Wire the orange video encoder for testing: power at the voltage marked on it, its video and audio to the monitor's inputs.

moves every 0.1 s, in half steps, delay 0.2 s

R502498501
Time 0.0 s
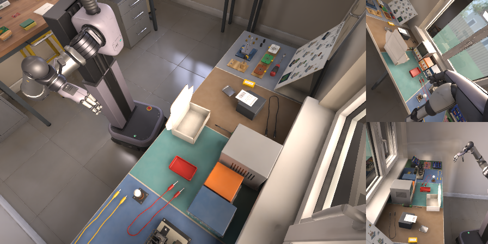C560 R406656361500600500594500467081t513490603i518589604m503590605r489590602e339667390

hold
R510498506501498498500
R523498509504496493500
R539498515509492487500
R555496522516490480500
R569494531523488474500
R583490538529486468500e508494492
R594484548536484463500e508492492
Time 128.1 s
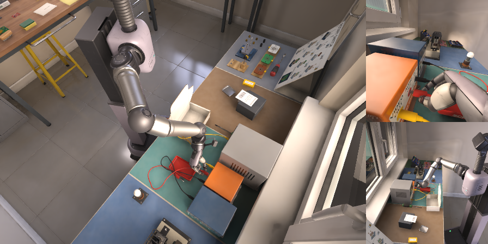C560 R517737321547575453428501431002t509529603i513549606m506537553r491537547e462655344

hold
Rt513531483
hold
hold
R506498492505492497500
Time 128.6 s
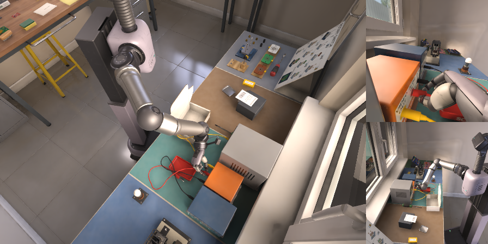C560 R518737320543573448428493431002t510529604i513549606m506537553r491537547e466656345

R510498489512486491500
R511498487518488488500
R512498489519496485500
R512498489
hold
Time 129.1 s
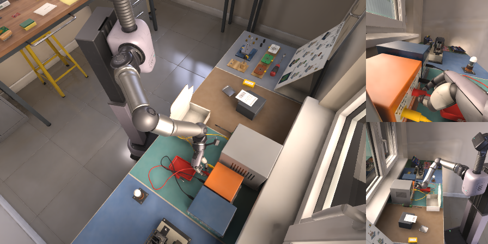C560 R518737320549575455432501427002t511529604i513549606m506537553r491537547e462655344

hold
hold
R505498495500490498500t513529485i507471483m500501499
R500500498499480496500t513526488i505474487
R494500501499472496500t513523490i505477489
R490500502499470496500t511521492i504479491
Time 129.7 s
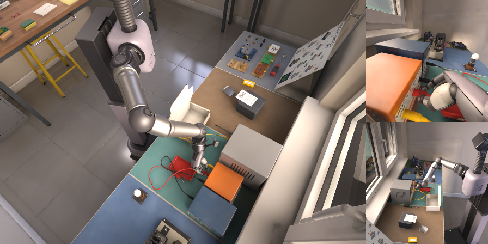C560 R518737320551575459432506427002t511529604i513549606m506538553r491537547e459655343

R493498504500478498500t509519493i504481492
R495498503t506518493i503482492
Rt505518493i503484493
Rt504517494i502483493
Rt502517494i499482491
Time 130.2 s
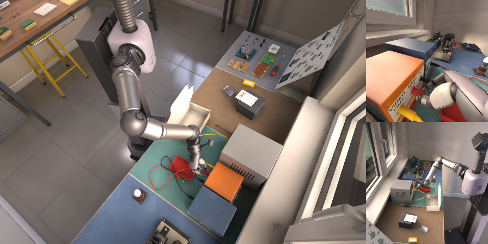C560 R517737320559574468445507417004t517527604i515548606m506538552r491537547e452655340

Rt502516494i501483492
Rt501509498i499490497
Rt500501500i498500500
Rt500499500i497502500
Rt500498500i499503500
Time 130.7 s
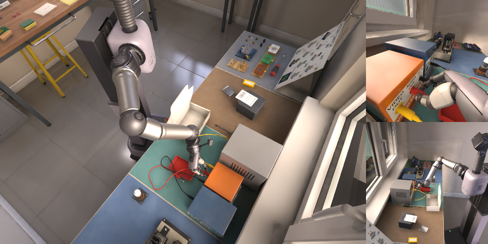C560 R517737320559574468445507417005t518526605i518549606m506538552r491537547e451655340

Rt501496500i500503500
Rt499495500i499506500m500499502r500499502
Rt497498500i498505500m500498506r500498505
Rt496499499i497503499m500498506r501498505
Rm500499506r501498506
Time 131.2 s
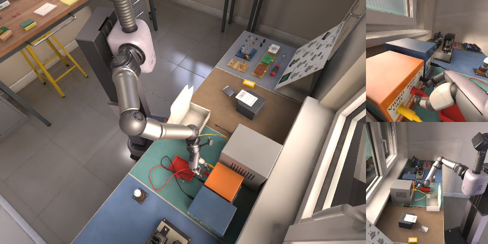C560 R517737320559574468445507417012t517522605i516555606m506538554r491536548e451654340

Rt498500500m500500504r500499504
R495494503503502495500i499500500
R488484503510504483500r500500501
R481474505518508471500m499500501r500500501
R472466505524510463500
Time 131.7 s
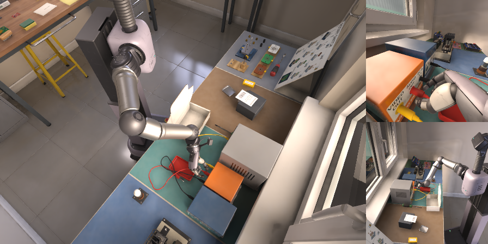C560 R517737320560574468445508417012t513521605i513557605m506536561r491534555e451655340

R463460509523510459500t499500500
R455456511520510456500
R435456513512506454500
R411456513500504457500
R389464516484498467500e322562571
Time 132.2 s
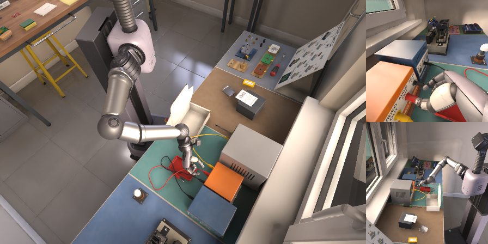C560 R510730321575561474445535424012t513522605i513557605m505536562r492534555e431658339

R377476517469492483500
R379488521460486497500
R388498521457482510500
R396504521459478518500
R404508519462474523500
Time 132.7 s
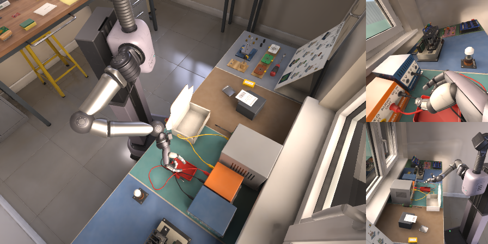C560 R489724324585544470455532417012t513522605i513557605m505536562r492534555e398669351

R410510517468472528500
R418512518473470531500
R424514518477468532500
R430518517483466533500e477432526
R436522515490464535500e491424513
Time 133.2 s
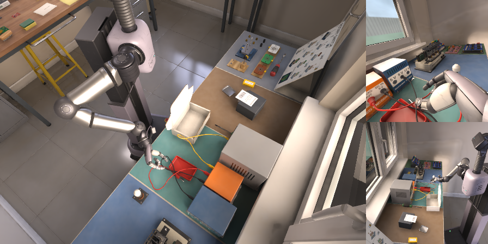C560 R470726327582551475468504405012t513522605i513557605m505536562r492534555e382662363

R440526516496464536500e499428506
R446532515504466534500
R450536514511470530500
R460532512513476521500
R475520508511486514500
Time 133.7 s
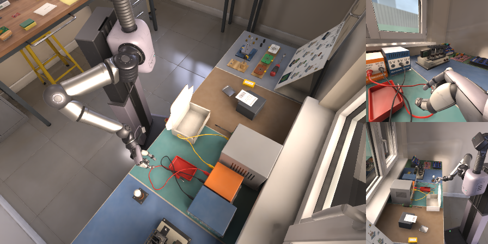C560 R456732331572569491493495400012t513522605i513557605m505536562r492534555e379649367

R489510505
hold
hold
hold
hold
hold
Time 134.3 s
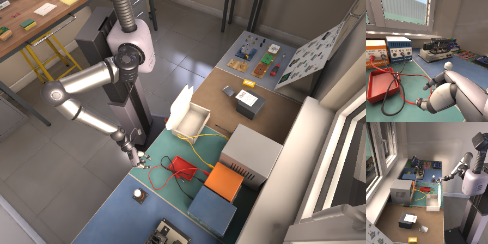C560 R452736332567574501501500400012t513522605i513557605m505536562r492534555e380644367

R504498501
R506498501
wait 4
R513500501499496513500t500502500i500498500
R521502501500492525500t501507498i501493498m500501499r500500499
R530506503498490535500t500502500i500498500m500501501r501500500
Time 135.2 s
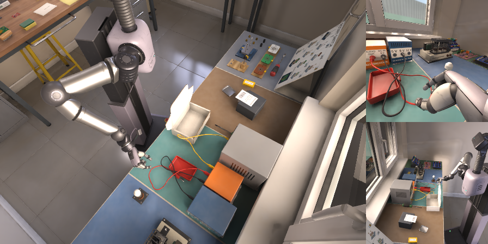C560 R452735332567574501501500400012t513522605i513557605m505536562r492534555e380644367

R530510503498488542500t500506499i500494499m501500500r500500499
R526510504498488544500t499500501i499500501m500500501r500500501
R522510505497488546500t500502499i500498499r499500500
R520512506496488544500t501508498i501492498m500500498r500500498
R520516506496488544500t500499500i500501500m500500501r500500501
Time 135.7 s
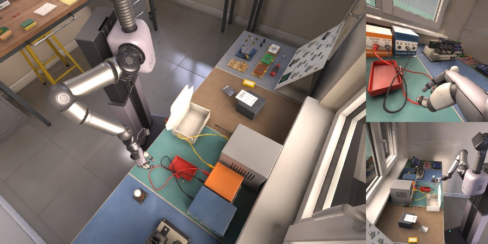C560 R456737332549587503508499400004t513527604i513551605m505537562r492534555e392638357

R517522504497490538500m500500501r500500501
R515528503498492533500
R511536504497494521500t500498501
R507540502
R505536503i500501501
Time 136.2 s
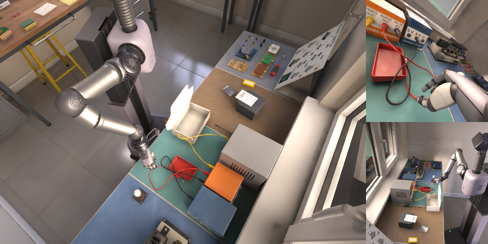C560 R459741333522597504515500401004t513527604i513551605m505537563r491534556e403637349

R502528501
R502518501
hold
hold
hold
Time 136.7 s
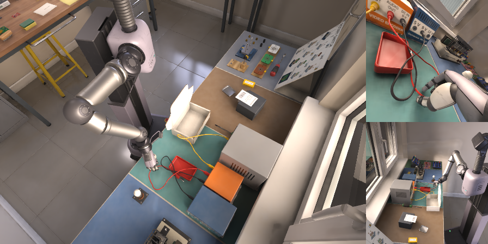C560 R459748333518598503517500401006t513526605i513553606m505537563r491534556e408642345

Rt500505500i500495500
Ri500494500
Rt500506500i501493500
Rt500506500i501493499
Rt500506500i501494499
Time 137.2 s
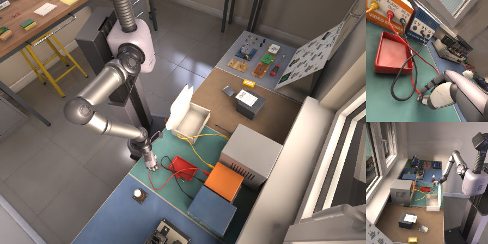C560 R459748333518598503517500401000t513530605i513548606m505537563r491534556e408643345

Rt500507500i501494499
R500502500t500507499i501495499
R492500492499494502500t500508498i500497499
R482498484499488504500t500510497i501494498m500500498r500500499
R474498475498478509500m500500497r500500497
